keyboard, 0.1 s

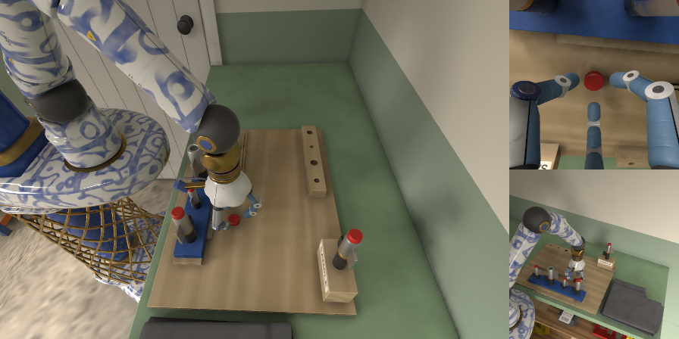R -70 504 295, 0 100 0, 46 0 89, 42, tips 0 -29 146, 25 15 146, -25 15 146. Base. Camera 1402, -3 76 65, 100 4 0

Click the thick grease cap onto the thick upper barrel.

> f4 x7 thumb 0 3 0 index -2 -2 0 middle 2 -1 0
